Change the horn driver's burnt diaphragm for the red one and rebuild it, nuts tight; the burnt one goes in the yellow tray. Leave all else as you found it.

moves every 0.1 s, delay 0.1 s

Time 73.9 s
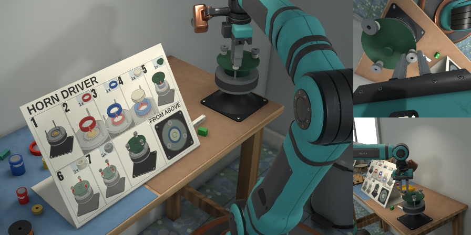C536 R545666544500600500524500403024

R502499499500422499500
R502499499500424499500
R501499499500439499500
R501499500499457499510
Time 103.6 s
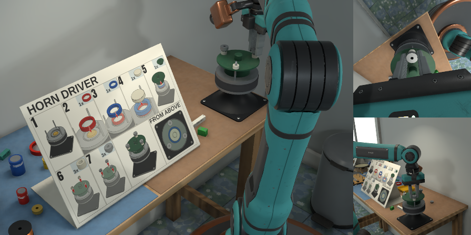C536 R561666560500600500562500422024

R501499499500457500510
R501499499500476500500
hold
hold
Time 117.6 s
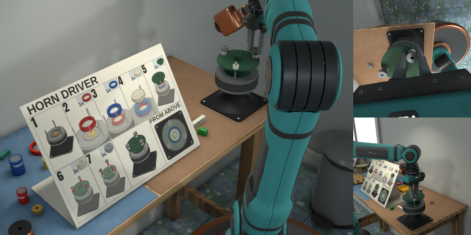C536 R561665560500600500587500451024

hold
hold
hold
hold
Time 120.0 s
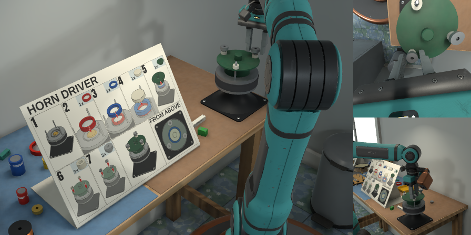C536 R561665561499600500415499553033

R501499499500542500500
R500499499500523500500
R500499499500511500500
hold
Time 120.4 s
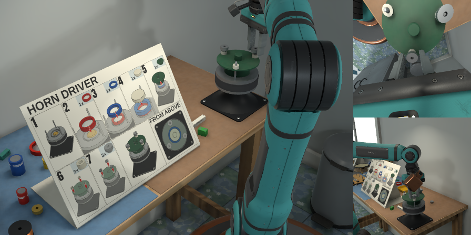C536 R562665560500600500447500585033

R501499499500501500480
hold
hold
hold
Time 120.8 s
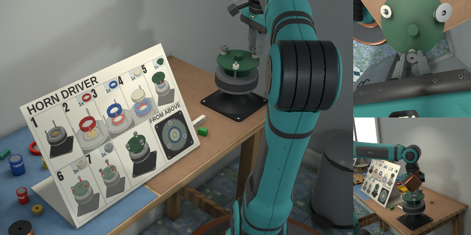C536 R561665560500600500449500586024

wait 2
R501499499500477500500
R501499499500455500500
R501499499500436500500
R501498499500428500500
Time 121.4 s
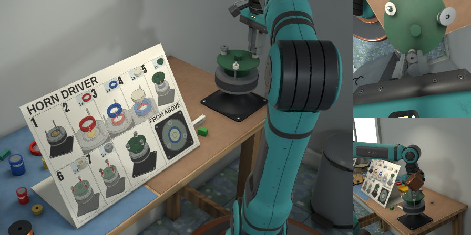C536 R561665560500600500435500576024

R501498499500424500500
R501498499500423500500
R501498499500423500500
R501498499500423500500
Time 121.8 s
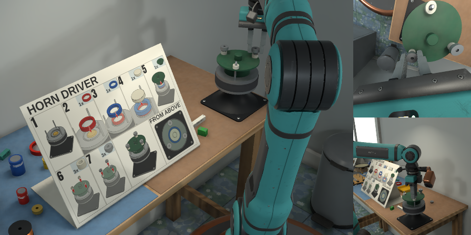C536 R561665560500600500400500499024

R501498499500423500500
R501497499500423500500
R501497499500423500500
R501497499500423500500
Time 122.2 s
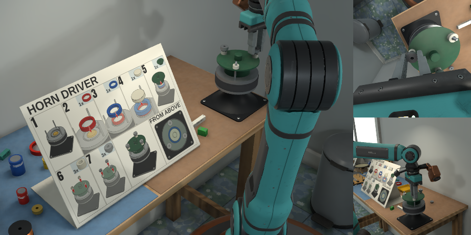C536 R561665560500600500425500434024

R501497499500423500500
R501497499500423500500
R501496499500423500500
R501496499500423500500
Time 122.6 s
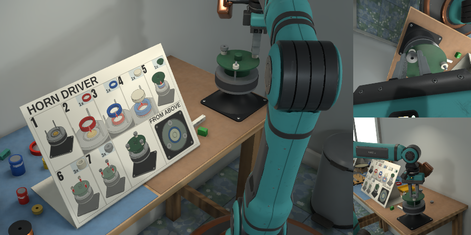C536 R561665560500600500496500400024

R501496499500423500500
R501496499500427500500
R501496499500441500500
R501497499500458500500
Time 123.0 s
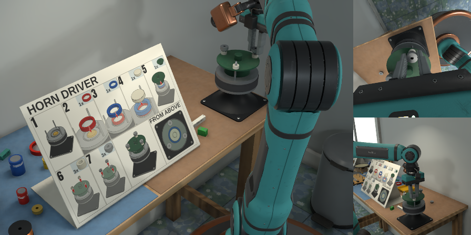C536 R561665560500600500570500429024

R500499499499476499500
R500499499
hold
R501499499500499500500
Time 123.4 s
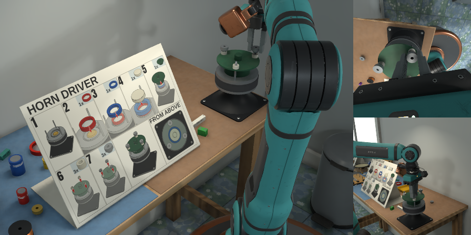C536 R561664560500600500591500459024

hold
R501499499
R500498499
R500493499
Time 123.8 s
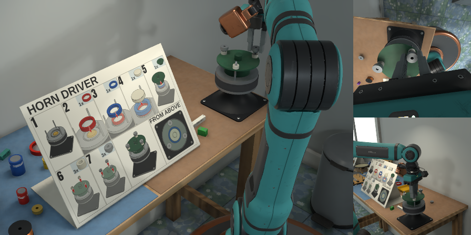C536 R562664560500600500592500460024

R499487499500501500500
R492481498500508500500
R482478497500516500500
R467482496500530500500
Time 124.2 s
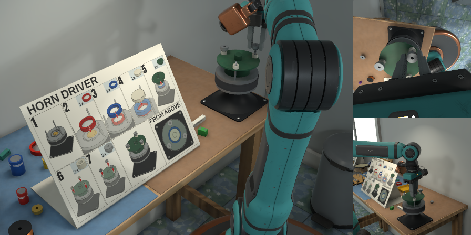C536 R561662560500600500591500458024

R453489495501542500500
R443495493501551501500
R438498492501555501500
R437499492501557501500
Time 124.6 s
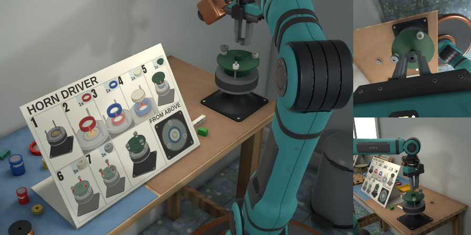C536 R546657559501600500563499423024

R437501492501557501500
R437503493501557501500
R436510492501557501500
R435522492501558502500
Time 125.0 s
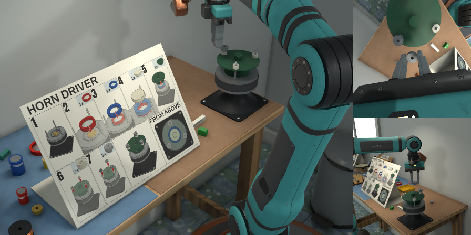C536 R530658558501600500515500401024

R436536492500558502500
R440553493501554502500
R447569493500548501500
R462580495500534501500
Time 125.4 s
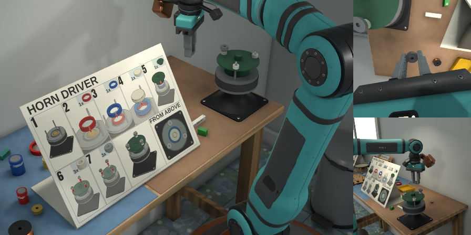C536 R510667556501600500456500410024

R477585496500521501500
R489581497
R496572498
R499555498
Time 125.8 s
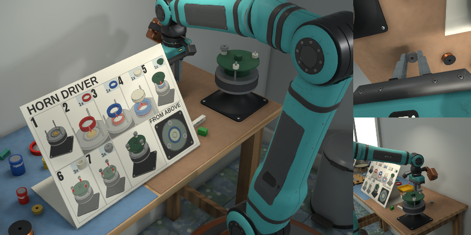C536 R500694555500600499431500427024

R501538498
R501521498
hold
hold
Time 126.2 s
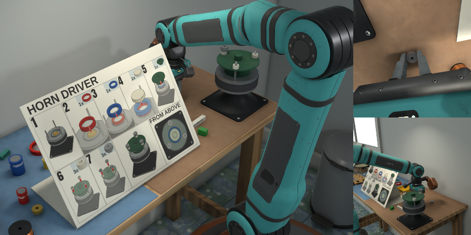C536 R500706555500600500431500428024

hold
hold
hold
R500499500500501500512
hold
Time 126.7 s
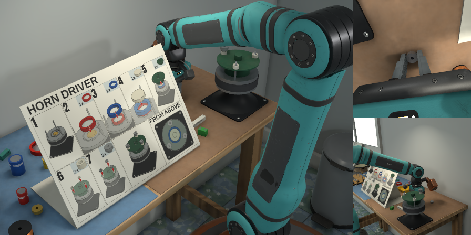C536 R500707555500600500431500428024

hold
hold
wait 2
R501491499
R501480499
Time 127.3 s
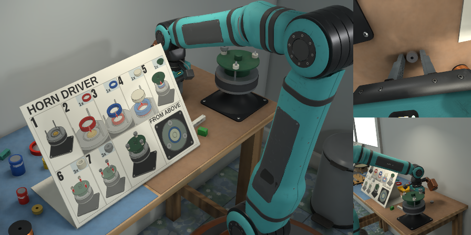C536 R500707555500600500430500429036

R503460500500506500500
R507443501500515500500
R513428503500531500500
R519421505500546500500
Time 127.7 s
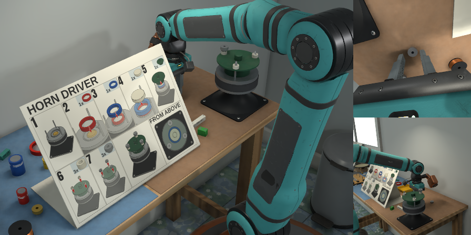C536 R501698555500600500427500432036

R524418506500558500500
R527419507500566499500
R528428507500569499500
R529442508500571499500
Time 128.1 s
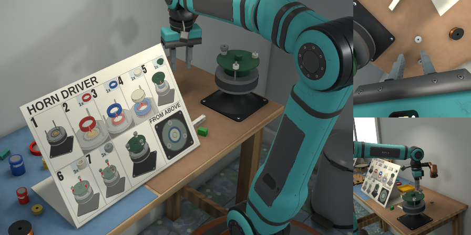C536 R507674557499600500402499479036

R529461508500572499500
R530478508500572499500
R529490508500572499500
R530496508500572499500
